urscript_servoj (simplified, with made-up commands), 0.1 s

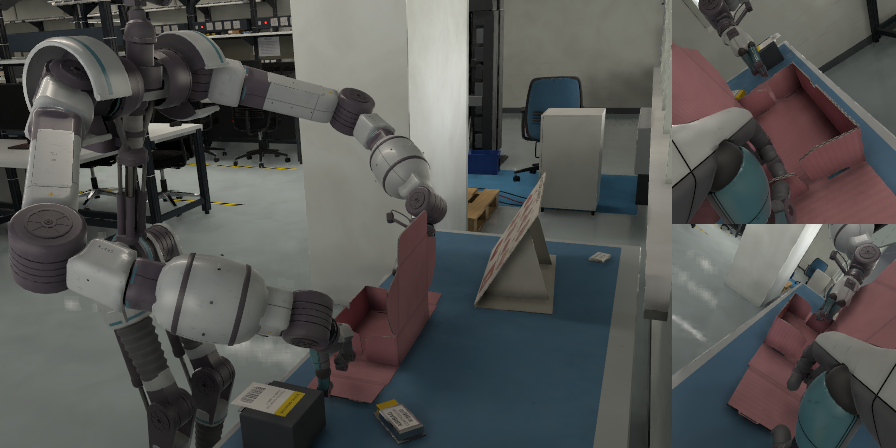R joints 62 48 -75 79 114 -57 -84, 632 -215 34, 0 12 -99, -6 99 12, 30, tips 24 23 134, 25 93 136, 8 55 93. L joints 79 44 -99 83 114 -42 -67, 652 159 42, 0 0 -100, -6 100 0, 0, tips 24 -46 132, 28 -65 134, 9 -56 79. Torso joints 548. Base. Camera 1150 -1190 714, -43 85 -30, 90 44 -6
right: servoj([1.0794, 0.8370, -1.3024, 1.3828, 1.9865, -0.9879, -1.4607])
right: rq_move(191)
right: set_thumb([0.024, 0.023, 0.134])
right: set_index([0.025, 0.093, 0.136])
right: set_middle([0.008, 0.055, 0.093])
left: servoj([1.3797, 0.7727, -1.7300, 1.4496, 1.9818, -0.7297, -1.1681])
left: rq_move(255)
left: set_thumb([0.024, -0.046, 0.132])
left: set_index([0.028, -0.065, 0.134])
left: set_middle([0.009, -0.056, 0.079])
set_torso([0.548])
set_base([0.000, 0.000, 0.0000])

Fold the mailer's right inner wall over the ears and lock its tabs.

right: servoj([1.0834, 0.8357, -1.3022, 1.3824, 1.9838, -0.9880, -1.4577])
right: set_thumb([0.024, 0.024, 0.134])
left: servoj([1.3695, 0.7620, -1.7305, 1.4297, 1.9867, -0.7343, -1.1823])
left: set_thumb([0.026, -0.063, 0.124])
left: set_index([0.032, -0.050, 0.125])
left: set_middle([0.009, -0.055, 0.080])
set_torso([0.547])
